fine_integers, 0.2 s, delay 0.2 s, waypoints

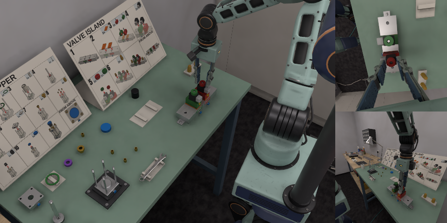R 371 -223 118, 0 0 -100, 100 1 0, 32. Base. Camera 8 765 1115, 31 -59 -75, -89 -46 0
37068,-22342,11839,-22076,-22336,-20,3170,0,0,0

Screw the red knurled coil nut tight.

37062,-22306,11797,-19930,-24260,-27,1686,50,1,0
